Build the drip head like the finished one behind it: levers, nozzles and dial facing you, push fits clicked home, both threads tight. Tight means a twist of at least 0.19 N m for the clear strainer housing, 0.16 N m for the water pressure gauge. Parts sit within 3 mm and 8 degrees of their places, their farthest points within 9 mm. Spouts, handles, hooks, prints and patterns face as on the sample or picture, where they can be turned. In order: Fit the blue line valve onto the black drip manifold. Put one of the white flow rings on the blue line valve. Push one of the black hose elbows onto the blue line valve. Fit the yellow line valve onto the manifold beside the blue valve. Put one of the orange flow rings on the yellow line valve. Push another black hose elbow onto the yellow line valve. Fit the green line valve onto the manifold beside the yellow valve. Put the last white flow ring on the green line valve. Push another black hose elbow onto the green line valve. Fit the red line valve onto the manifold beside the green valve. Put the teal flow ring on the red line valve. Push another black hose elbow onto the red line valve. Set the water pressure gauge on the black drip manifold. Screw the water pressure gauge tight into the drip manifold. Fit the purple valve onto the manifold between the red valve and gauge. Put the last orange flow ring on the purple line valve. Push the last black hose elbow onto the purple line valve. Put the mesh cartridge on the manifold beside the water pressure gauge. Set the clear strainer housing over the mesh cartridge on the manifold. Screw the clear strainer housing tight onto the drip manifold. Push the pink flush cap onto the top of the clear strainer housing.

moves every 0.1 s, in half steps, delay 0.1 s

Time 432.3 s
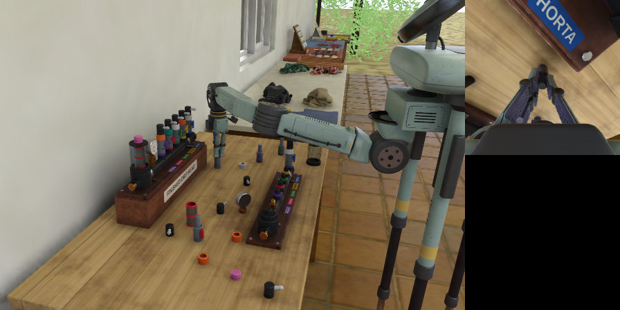C522 R489649633500600500456500590013e531590553

R511468490500514500500
R523462482500524500500
R537462473499534498500
R546466468499538498500
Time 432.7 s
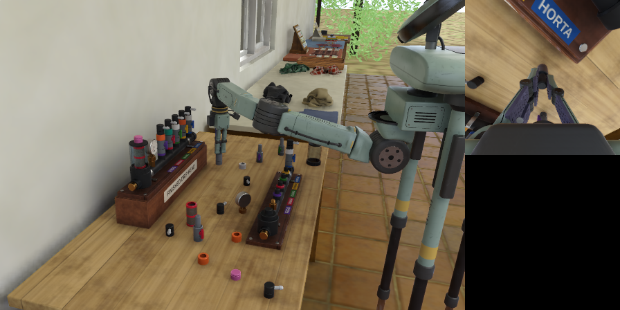C522 R491643631499600500464500593013e531587550

R550470465499538498500
R553472462499540498500
R555476461499540498500
R555478461499540498500
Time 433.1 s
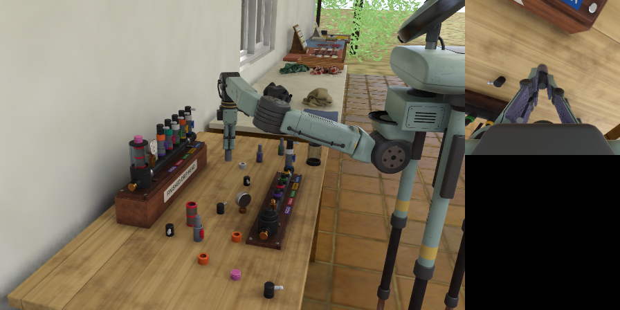C522 R501636624499600500491500600013e531583539

R555480461499538498500
R555480461499538498500
R555482461499538498500
R555480461499540498500
